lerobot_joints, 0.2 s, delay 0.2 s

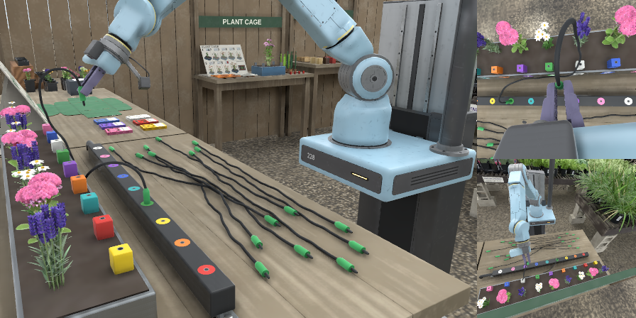R joints 24 39 16 87 12 19 -42, 736 -119 226, 66 9 -75, 14 -99 1, 10. Torso joints 517. Base. Camera 886 799 352, -47 -83 -30, -87 49 0
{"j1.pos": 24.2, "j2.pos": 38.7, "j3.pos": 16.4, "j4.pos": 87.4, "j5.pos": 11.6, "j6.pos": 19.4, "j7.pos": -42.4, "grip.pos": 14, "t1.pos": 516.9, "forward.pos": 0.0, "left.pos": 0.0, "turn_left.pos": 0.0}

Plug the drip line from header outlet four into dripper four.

{"j1.pos": 11.6, "j2.pos": 46.3, "j3.pos": 6.8, "j4.pos": 82.8, "j5.pos": 17.4, "j6.pos": 6.2, "j7.pos": -28.9, "grip.pos": 0, "t1.pos": 516.9, "forward.pos": 0.0, "left.pos": 0.0, "turn_left.pos": 0.0}
